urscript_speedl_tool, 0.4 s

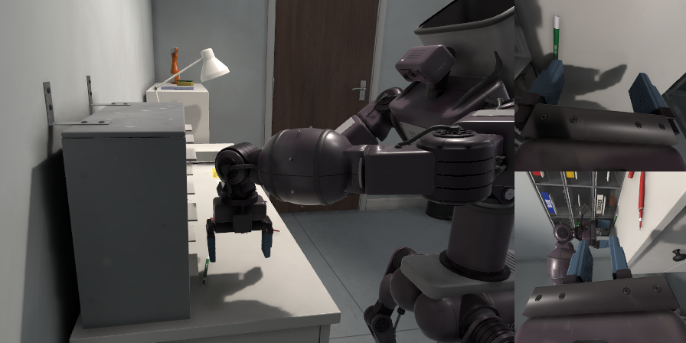R 144 284 922, -89 10 -44, -2 96 26, 27. L -27 349 684, 1 100 0, 98 -1 19, 94. Camera 392, 1 27 96, 100 -2 0

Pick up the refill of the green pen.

speedl(in_tool([0.000, 0.000, 0.000, 0.00, 0.00, 0.00]), a=5) # right
rq_move(183) # right
speedl(in_tool([-0.010, -0.005, 0.003, 0.00, 0.00, 0.01]), a=5) # left
rq_move(0) # left
